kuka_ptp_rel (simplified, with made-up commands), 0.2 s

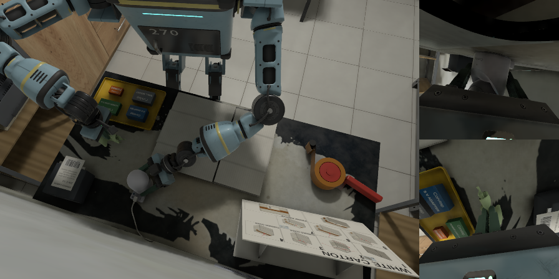R joints 117 54 -118 121 79 -68 -10, 399 -254 847, -1 -1 -100, 98 -20 -1, 4. L joints 76 14 -90 75 16 -10 -138, 553 -114 787, 47 -78 -41, 86 51 1, 70. Torso joints 441. Base. Camera 760 174 1727, -39 -6 -92, -10 100 -2

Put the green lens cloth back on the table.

R: PTP_REL {A1 -0.47, A2 0.26, A3 -0.30, A4 0.04, A5 -0.66, A6 0.36, A7 0.02}
R: GRIP(0.0)
L: PTP_REL {A1 0.02, A2 0.03, A3 -0.03, A4 -0.06, A5 0.04, A6 0.11, A7 0.02}
L: GRIP(60.0)
